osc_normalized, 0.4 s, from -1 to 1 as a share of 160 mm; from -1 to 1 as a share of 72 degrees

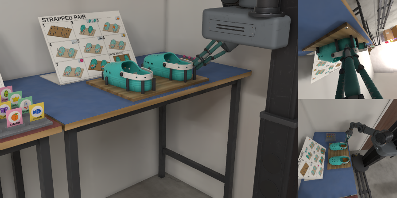R 453 -164 73, 38 70 -60, -90 14 -41, 17. Base. Camera -588 1031 449, 71 -63 -32, -66 -75 0

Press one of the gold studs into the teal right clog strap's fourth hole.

[-0.008, -0.020, -0.005, 0.006, -0.002, 0.005, 0.85, 0.000, 0.000, 0.000]
